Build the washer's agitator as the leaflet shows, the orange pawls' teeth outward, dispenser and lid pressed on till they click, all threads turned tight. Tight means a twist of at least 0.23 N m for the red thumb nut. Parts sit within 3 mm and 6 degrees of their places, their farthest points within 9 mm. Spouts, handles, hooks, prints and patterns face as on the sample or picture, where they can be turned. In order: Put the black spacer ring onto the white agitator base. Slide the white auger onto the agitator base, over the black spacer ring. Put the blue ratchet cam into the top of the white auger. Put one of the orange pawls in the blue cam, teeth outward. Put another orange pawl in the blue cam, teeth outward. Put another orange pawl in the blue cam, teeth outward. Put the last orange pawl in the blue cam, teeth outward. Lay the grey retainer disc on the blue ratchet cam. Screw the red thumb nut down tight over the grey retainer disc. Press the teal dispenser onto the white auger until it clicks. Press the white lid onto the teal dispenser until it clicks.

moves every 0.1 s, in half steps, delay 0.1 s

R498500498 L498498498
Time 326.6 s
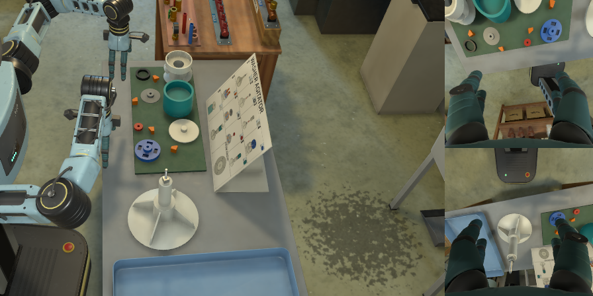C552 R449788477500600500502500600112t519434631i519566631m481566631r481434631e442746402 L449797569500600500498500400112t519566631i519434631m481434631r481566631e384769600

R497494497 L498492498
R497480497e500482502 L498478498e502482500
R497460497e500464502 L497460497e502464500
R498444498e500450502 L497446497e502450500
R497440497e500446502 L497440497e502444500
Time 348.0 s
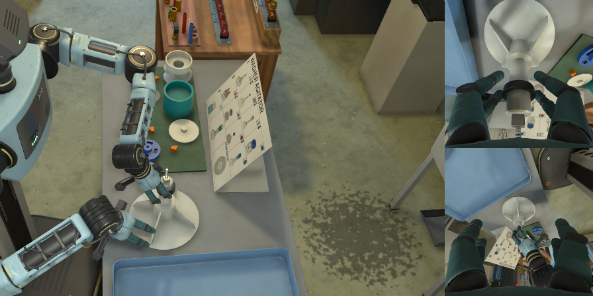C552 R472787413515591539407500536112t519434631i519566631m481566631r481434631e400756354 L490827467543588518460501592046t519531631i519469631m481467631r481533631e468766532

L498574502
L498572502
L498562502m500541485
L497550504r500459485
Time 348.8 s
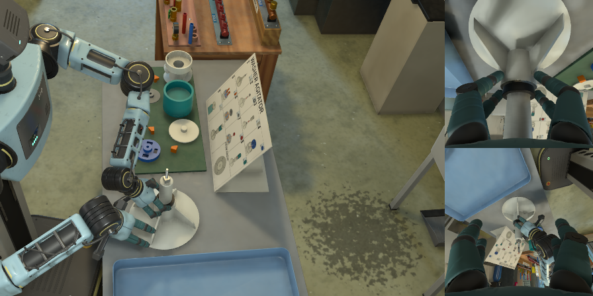C552 R472787413515591539407500536112t519434631i519566631m481566631r481434631e400756354 L490843467551583522460501592046t519531631i519469631m481467631r481533631e466774528

hold
hold
hold
hold
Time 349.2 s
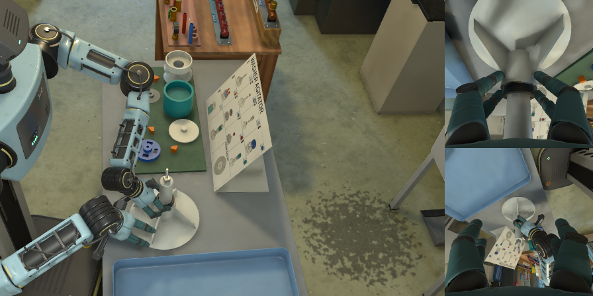C552 R472787413515591539407500536112t519434631i519566631m481566631r481434631e400756354 L490843467551583522460501592046t519531631i519469631m481467631r481533631e466774528

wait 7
Lt500505500i500495500m500537487r500464487
Lt500517500i500483500m500526494r500475494
Lm500523495r500477495
Lm500521496r500480496
Lm500518497r500482497
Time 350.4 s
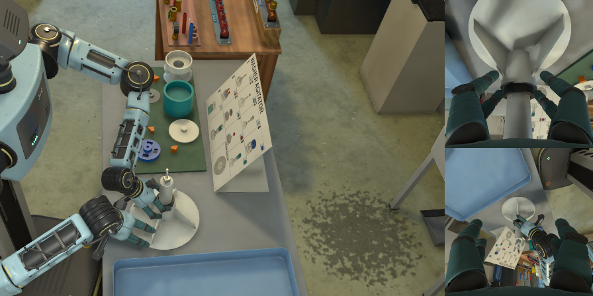C552 R472787413515591539407500536112t519434631i519566631m481566631r481434631e400756354 L490843467551583522460501592074t519546631i519456632m481466631r481533631e466774528

Lm500516498r500485498
Lm500513499r500487499
Lm500511499r500490499
Lm500508499r500493499
Lm500505500r500495500
Lm500503500r500498500
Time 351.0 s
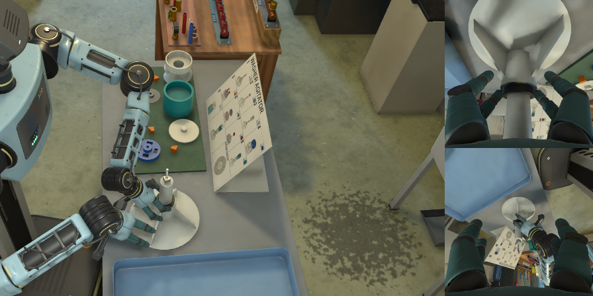C552 R472787413515591539407500536112t519434631i519566631m481566631r481434631e400756354 L490844467551583522460501592079t519548631i519452631m481465632r481536632e466774528

Lm500501500r500501500
Lm500498500r500503500
Lm500496500r500505500
Lm500493500r500506500
Lm500490500r500509500
Lm500491499r500509499
Lm500493499
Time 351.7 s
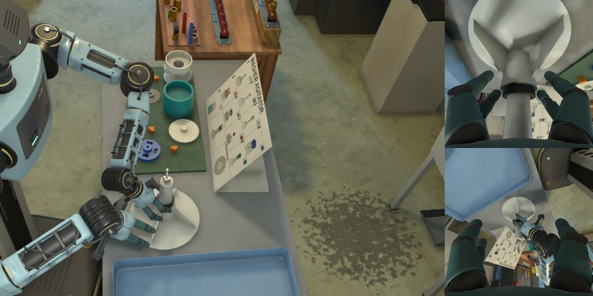C552 R472787413515591539407500536112t519434631i519566631m481566631r481434631e400756354 L490844467551583522460501592079t519548631i519452631m481457632r481543632e466774528

L496496501
L490484499
L478468495t500505500i500495500m500494500r500506500e503482492
L465444489t500517500i500483500m500483500r500517500
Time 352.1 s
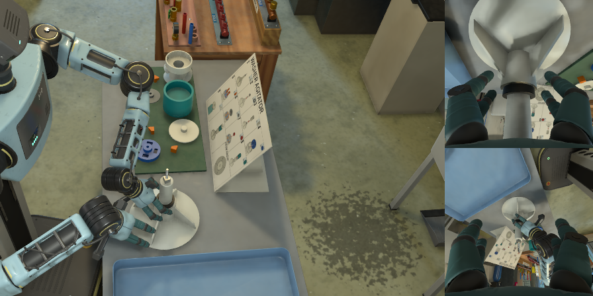C552 R472787413515591539407500536112t519434631i519566631m481566631r481434631e400756354 L489843467551583522460501592080t519548631i519452631m481452631r481548631e466773528

L456424484i500481499m500481499r500518499
L459412487t500513499r500514499
L473404494499498504500
L487392506497498506500e509442511
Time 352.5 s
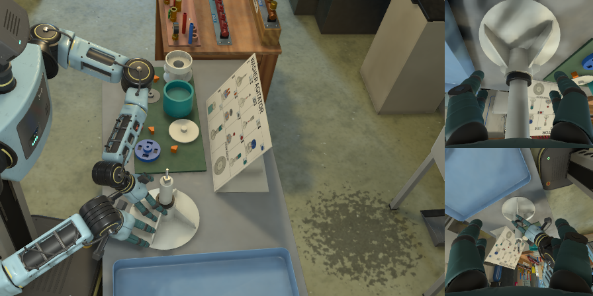C552 R472787413515591539407500536112t519434631i519566631m481566631r481434631e400757354 L483831464551583521460501592112t519566631i519434631m481434631r481566631e467768527

Re502502500 L497376520497496510500e509406523
L501366534497496510500e507386539
L501364551496496512500e499376554
L503372569496496512500e492390574
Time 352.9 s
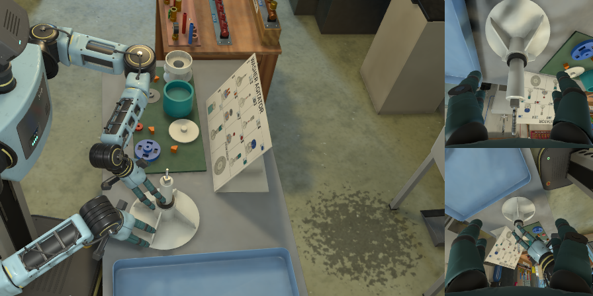C552 R472787413515591539407500536112t519434631i519566631m481566631r481434631e400757354 L483812467547586520459501591112t519567631i519433630m481433630r481567630e469752532

L505382587496496512500e483400595
L506400606494494511500e477424614
L508416620494494511500e471450627
L511436633494494513500e464476636
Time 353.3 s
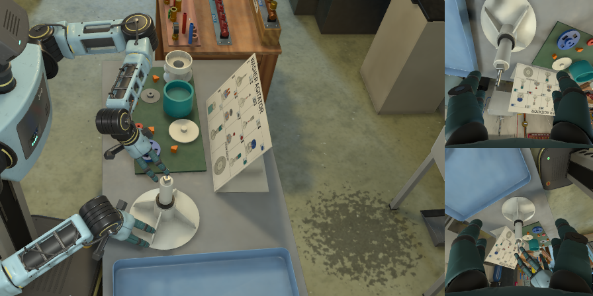C552 R472787413515591539407500536112t519434631i519566631m481566631r481434631e400757354 L484794481541589518457501590112t519567631i519433630m481433630r481567630e466738550

L512452641496496514500
L511468645496496514500
L511482649496496512500
L511494649496494512500
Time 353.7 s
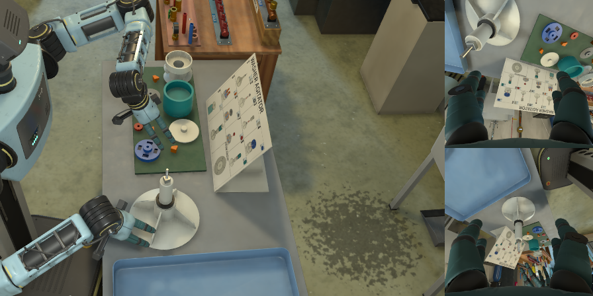C552 R472787413515591539407500536112t519434631i519566631m481566631r481434631e400757354 L486786502535592516455501589112t519567631i519433630m481433630r481567630e458739572

L510504651496494512500
L510512651496494512500e409536611
L511520649496496512500
L511526649494496511500
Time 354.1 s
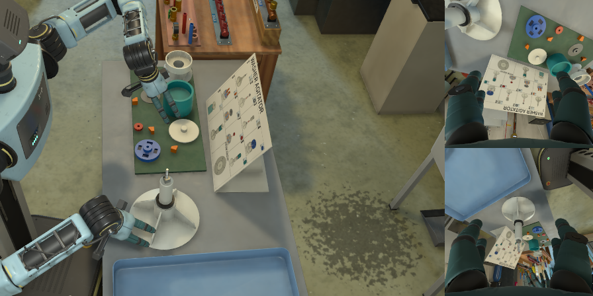C552 R472787413515591539407500536112t519434631i519566631m481566631r481434631e400757354 L487786526529595514453501588112t519567631i519433630m481433630r481567630e444745591

L511532647494496511500
L511536647494494511500
L509540644496494512500
L509544644496496512500
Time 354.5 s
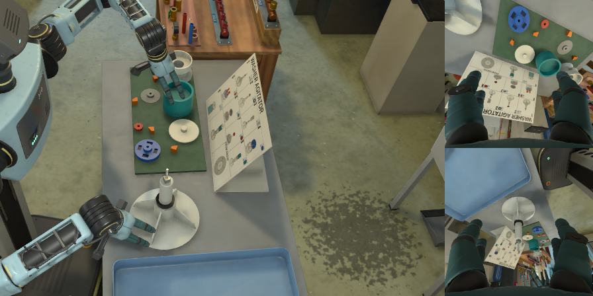C552 R472787413515591539407500536112t519434631i519566631m481566631r481434631e400757354 L489791549522597511451501587112t519567631i519433630m481433630r481567630e428752602

L509548642496496512500
L509552642496496512500
L510554640495496509500
L510558640497496510500
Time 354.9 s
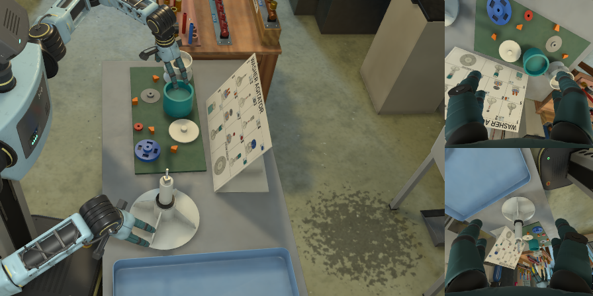C552 R472787413515591539407500536112t519434631i519566631m481566631r481434631e400757354 L491799571516598508450501586112t519567631i519433630m481433630r481567630e417756606

L510560639495496509500
L510564639497494510500
L508568636497494510500
L508572634497496510500
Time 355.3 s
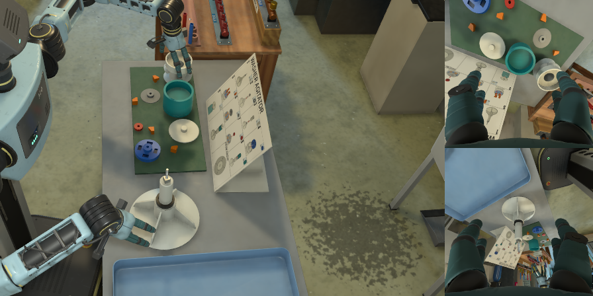C552 R472787413515591539407500536112t519434631i519566631m481566631r481434631e400757354 L493808592510599505448501585112t519567631i519433630m481433630r481567630e413757607

L507574630497496510500
L507576626495496509500
L507580618497496510500
L503574595497496508500
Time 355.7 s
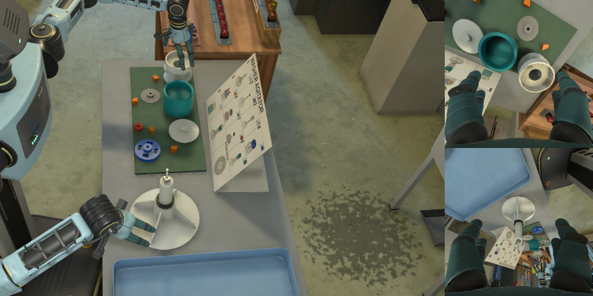C552 R472787414515591539407500536112t519434631i519566631m481566631r481434631e400757354 L495820612504600501446501584112t519567631i519433630m481433630r481567630e418758606

L501562567499498506500
L499540538
L497520520
hold
